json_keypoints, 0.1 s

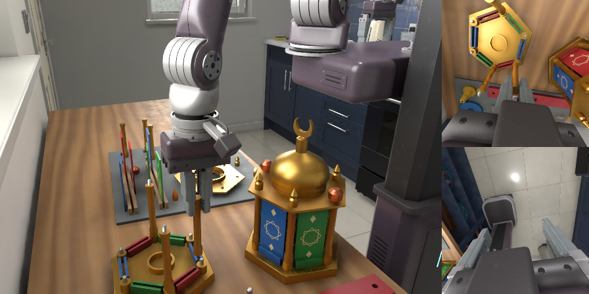R 329 -248 328, 0 0 -100, 0 -100 0, 94. L -135 538 158, -1 1 -100, -1 -100 -1, 14. Base. Camera -602 691 464, 85 -36 -39, -39 -92 0
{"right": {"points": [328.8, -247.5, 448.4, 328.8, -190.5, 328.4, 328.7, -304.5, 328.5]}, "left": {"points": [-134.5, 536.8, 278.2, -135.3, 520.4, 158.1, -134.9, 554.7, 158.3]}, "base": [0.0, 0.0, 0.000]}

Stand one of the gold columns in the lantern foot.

{"right": {"points": [328.7, -247.6, 448.5, 328.6, -190.5, 328.5, 328.6, -304.5, 328.5]}, "left": {"points": [-135.5, 533.6, 273.2, -136.2, 524.4, 153.2, -136.0, 544.5, 153.3]}, "base": [0.0, -0.1, 0.000]}
